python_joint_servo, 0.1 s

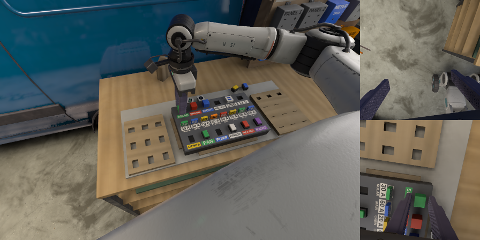R joints 75 45 -78 99 -100 93 156, 472 -216 66, 0 0 -100, 98 -21 0, 34. L joints 121 79 -92 111 -73 114 -133, 349 400 276, 0 0 -100, 20 -98 0, 128. Torso joints 285. Base. Head -28 53. Camera 135 -34 504, 53 -28 -80, -47 -88 0
right.servo_j([1.311, 0.778, -1.362, 1.735, -1.750, 1.625, 2.717])
right.gripper.move(0.034)
left.servo_j([2.113, 1.382, -1.611, 1.938, -1.279, 1.990, -2.320])
left.gripper.move(0.128)
torso.move(0.285)
base.move(0.000, 0.000, 0.000)
head.move(-0.487, 0.934)

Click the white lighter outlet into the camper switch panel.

right.servo_j([1.314, 0.777, -1.361, 1.734, -1.747, 1.629, 2.717])
head.move(-0.488, 0.933)
